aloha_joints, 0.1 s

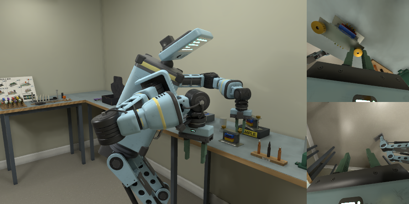R joints -41 61 82 135 91 -106 -45, 228 -504 170, 0 0 -100, -88 47 0, 49. L joints 116 18 -98 87 91 -82 -45, 526 55 94, 0 0 -100, 92 -40 0, 24. Torso joints 417. Base. Camera 157 -1325 541, -9 97 -20, 100 9 -1
[2.021, 0.319, -1.714, 1.513, 1.584, -1.424, -0.791, 0.22, -0.722, 1.062, 1.426, 2.348, 1.581, -1.858, -0.794, 0.45, 0.417, 0.000, 0.000, 0.000]

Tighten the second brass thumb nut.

[2.035, 0.319, -1.719, 1.512, 1.595, -1.426, -1.291, 0.00, -0.717, 1.063, 1.439, 2.348, 1.590, -1.866, -0.792, 0.45, 0.414, 0.000, 0.000, 0.000]
